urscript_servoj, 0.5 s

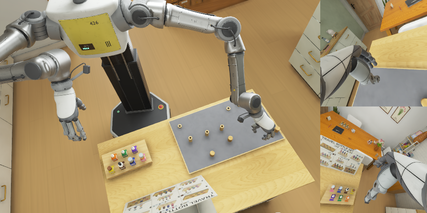R joints 99 42 -65 104 -109 94 -98, 562 11 548, 0 0 -100, 100 0 0, 104, tips 9 -10 133, 25 112 135, 7 113 135, -11 113 131. L joints 18 78 -64 74 30 -29 99, 502 755 104, 0 -1 -100, -65 -76 1, 34, tips 14 -25 134, 26 -75 136, 7 -76 135, -11 -43 71. Torso joints 878. Base. Camera 951 365 1253, -51 -9 -86, 5 99 -13
servoj([1.7306, 0.7329, -1.1378, 1.8193, -1.9038, 1.6335, -1.7187]) # right
rq_move(0) # right
set_thumb([0.009, -0.010, 0.133]) # right
set_index([0.025, 0.112, 0.135]) # right
set_middle([0.007, 0.113, 0.135]) # right
set_ring([-0.011, 0.113, 0.131]) # right
servoj([0.3125, 1.3691, -1.1190, 1.2967, 0.5266, -0.5075, 1.7197]) # left
rq_move(172) # left
set_thumb([0.014, -0.025, 0.134]) # left
set_index([0.026, -0.075, 0.136]) # left
set_middle([0.007, -0.076, 0.135]) # left
set_ring([-0.011, -0.043, 0.071]) # left
set_torso([0.878])
set_base([0.000, 0.000, 0.0000])

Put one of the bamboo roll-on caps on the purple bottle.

servoj([1.7290, 0.7334, -1.1386, 1.8200, -1.9048, 1.6325, -1.7189]) # right
servoj([0.3816, 1.2740, -1.2208, 0.9145, 0.8428, -0.4012, 1.5600]) # left
rq_move(170) # left
set_thumb([0.015, -0.025, 0.134]) # left
set_index([0.025, -0.076, 0.136]) # left
set_base([0.000, 0.000, 0.0001])
